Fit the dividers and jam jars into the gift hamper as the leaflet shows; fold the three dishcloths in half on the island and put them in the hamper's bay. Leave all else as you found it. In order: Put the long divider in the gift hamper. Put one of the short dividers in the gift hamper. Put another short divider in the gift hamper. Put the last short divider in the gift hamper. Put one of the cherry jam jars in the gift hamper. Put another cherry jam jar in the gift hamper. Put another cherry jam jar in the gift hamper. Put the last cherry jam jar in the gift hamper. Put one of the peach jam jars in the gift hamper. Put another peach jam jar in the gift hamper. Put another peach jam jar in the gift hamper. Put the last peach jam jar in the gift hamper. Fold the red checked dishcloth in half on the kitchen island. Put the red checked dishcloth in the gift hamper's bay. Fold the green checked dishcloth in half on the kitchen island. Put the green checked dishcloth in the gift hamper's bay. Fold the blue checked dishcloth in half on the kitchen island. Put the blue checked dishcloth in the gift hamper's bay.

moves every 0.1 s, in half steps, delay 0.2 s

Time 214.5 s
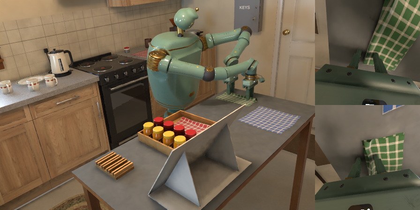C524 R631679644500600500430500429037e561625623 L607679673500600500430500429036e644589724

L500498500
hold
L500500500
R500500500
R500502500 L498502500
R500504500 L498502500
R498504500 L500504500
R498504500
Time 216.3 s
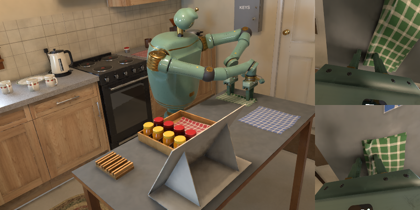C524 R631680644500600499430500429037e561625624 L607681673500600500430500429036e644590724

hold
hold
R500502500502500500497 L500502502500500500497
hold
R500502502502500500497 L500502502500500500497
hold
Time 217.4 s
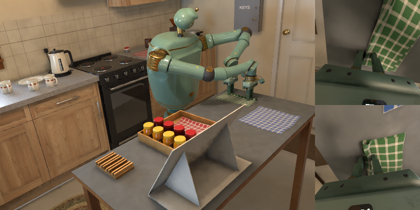C524 R631680644500600499430499429023e561625624 L607681673500600500430500429022e644590724

hold
R500502502500500500497 L500502502502500500497
hold
R500502502500500500497 L500504502500500498497
hold
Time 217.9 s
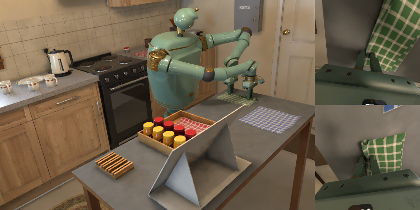C524 R631680644500600499430499428018e561625624 L607681673500600500430500429016e644590724

R500502502502500500497 L502502502500500500497
hold
R500504500500500500497 L500504502502500500497
hold
R500504500500500500497 L500502502500500500497
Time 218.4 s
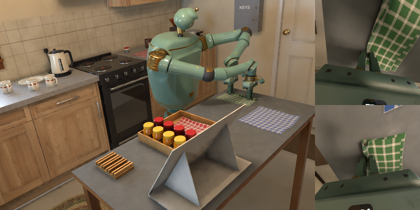C524 R631680644500600499430499428010e561625624 L607681673500600500430500429007e644590724

L500504502500500500500
hold
R500502500502500500497 L500502500
hold
R498504498 L498502498
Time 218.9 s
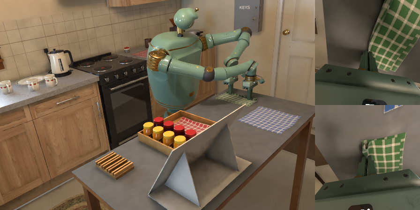C524 R631680644500600500430500428002e561625624 L607681673500600500430500429002e644590724

hold
L495504497
R498504498500500500507
R495504497 L495502497
L493502495
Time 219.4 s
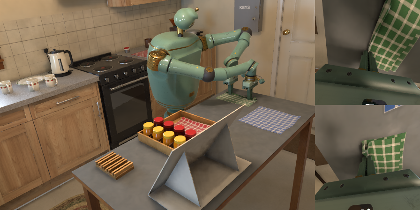C524 R631680644500600500430500428002e561626623 L607681673500600500430500429002e644590723

R495502495 L493502493
R495504495 L493502493
R495504495 L491502493
R495504495 L491502493
R495504493 L491502493
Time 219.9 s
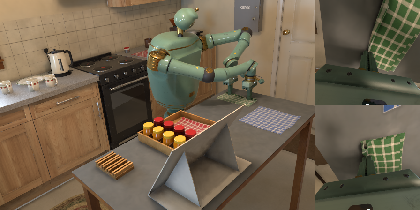C524 R630680644500600500430501428003e561626622 L606681672500600500430500429002e644590721

R493504493 L491502493
R493504493 L491504493
R495504493 L493502493
L493502495
R495502493 L493502495
